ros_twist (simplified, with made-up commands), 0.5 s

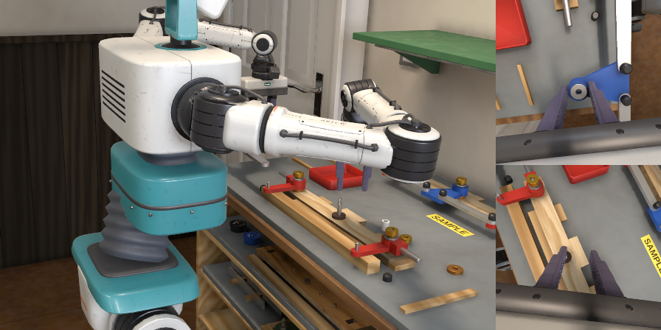R 461 -60 121, 27 37 -89, 86 -52 5, 44. L 437 351 125, 0 0 -100, -100 -1 0, 39. Base. Camera -373 -1205 623, 42 85 -32, 90 -43 3

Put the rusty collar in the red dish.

right_twist: {linear: {x: -0.035, y: 0.027, z: -0.106}, angular: {x: 0.22, y: -0.07, z: -0.26}}
right_gripper: {position: 0.047}
left_twist: {linear: {x: 0.000, y: 0.000, z: 0.000}, angular: {x: 0.00, y: 0.00, z: 0.00}}
left_gripper: {position: 0.029}
cmd_vel: {linear: {x: 0.000, y: 0.000}, angular: {z: 0.000}}
